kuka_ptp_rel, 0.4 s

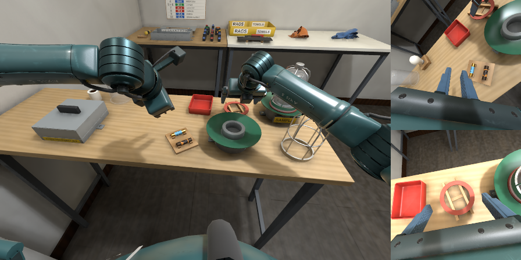R joints 76 17 -67 73 -134 78 45, 665 -82 71, 57 4 -82, 8 -100 1, 110. L joints 108 47 -97 125 -119 77 24, 492 140 157, 68 -6 -73, -64 -53 -56, 22. Torso joints 331. Base. Head 7 42. Camera 112 11 405, 74 10 -67, 13 -99 0

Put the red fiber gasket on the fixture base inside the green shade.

R: PTP_REL {A1 -1.28, A2 -2.12, A3 -0.83, A4 -6.01, A5 -0.74, A6 -4.65, A7 -2.47}
L: PTP_REL {A1 0.01, A2 0.06, A3 0.01, A4 0.06, A5 0.00, A6 0.00, A7 0.00}
